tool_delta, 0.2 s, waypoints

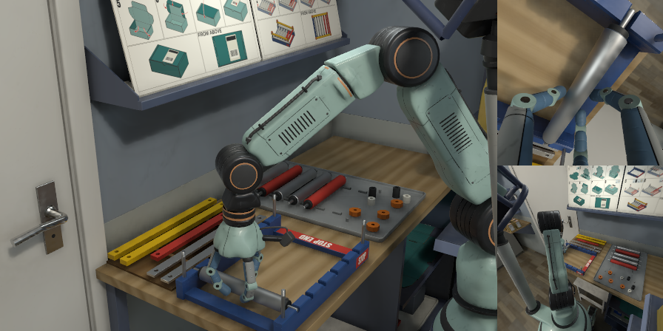R -22 633 952, -1 100 0, -59 0 -81, 39, tips 0 -33 147, 20 13 145, -21 13 145. Base. Camera 1527, 0 37 93, 100 1 0

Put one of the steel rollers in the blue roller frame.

R500500500500500500505t500502500i504501501m496501501 B500500500
